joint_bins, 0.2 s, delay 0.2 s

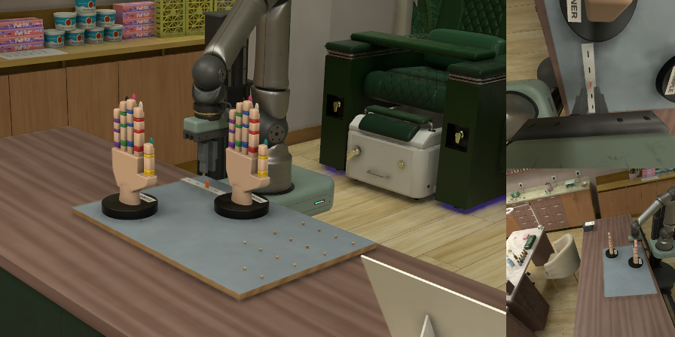R joints 105 -4 35 128 3 56 -71, 161 -312 74, 0 0 -100, -1 -100 0, 13. Torso joints 318. Base. Camera 1578 -1544 670, -68 67 -30, 69 72 3

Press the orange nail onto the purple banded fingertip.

128 128 128 128 128 128 128 29 128 128 128 128
